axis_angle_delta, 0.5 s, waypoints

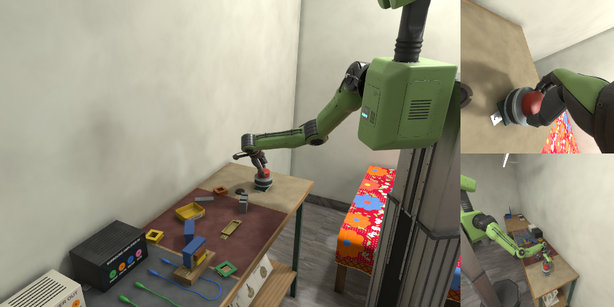R 320 -549 85, -42 9 -90, -16 -99 -3, 53, tips 15 13 125, 24 80 125, 6 81 125, -10 43 56. Camera 623 892 816, -9 -91 -40, -99 11 -1

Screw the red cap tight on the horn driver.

position: -0.2 -0.2 0.0; rotation: 0.05 0.16 -0.99 24.9; gripper: 3.7; thumb: 0.1 1.2 -0.1; index: -0.1 -0.7 -0.1; middle: 0.0 -0.7 -0.1; ring: 0.0 0.0 0.0
